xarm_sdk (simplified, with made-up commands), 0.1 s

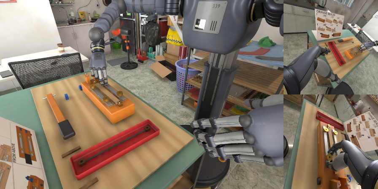R 496 -273 97, 0 -1 -100, 52 86 -1, 29, tips 15 25 125, 24 69 126, 6 69 125, -10 40 66, -22 39 60. L 517 297 255, -36 -74 -57, -93 31 18, 96, tips 15 12 123, 21 -106 124, 4 -106 125, -13 -107 122, -28 -104 102. Base. Camera 766 371 441, -51 -67 -54, -78 63 -3
right.set_servo_cartesian([496.3, -273.5, 97.3, -179.5, 0.0, 148.9])
right.set_gripper_position(256)
right.move_thumb(14.6, 24.9, 124.6)
right.move_index(23.8, 68.8, 125.7)
right.move_middle(6.3, 68.9, 125.0)
right.move_ring(-9.8, 40.1, 66.1)
right.move_little(-21.6, 38.6, 59.8)
left.set_servo_cartesian([516.8, 297.0, 255.3, 162.1, -53.4, -93.8])
left.set_gripper_position(850)
left.move_thumb(15.0, 12.0, 123.1)
left.move_index(21.1, -105.7, 124.2)
left.move_middle(4.0, -106.2, 125.3)
left.move_ring(-12.5, -106.9, 121.5)
left.move_little(-28.1, -104.4, 102.2)
base.move(0.0, 0.0, 0.0)

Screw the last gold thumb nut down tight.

right.set_servo_cartesian([496.4, -273.5, 97.2, -179.5, 0.0, 168.4])
right.set_gripper_position(253)
right.move_thumb(14.8, 25.0, 124.6)
right.move_little(-21.3, 38.7, 59.9)
left.set_servo_cartesian([517.0, 297.4, 255.4, 162.2, -53.4, -93.8])
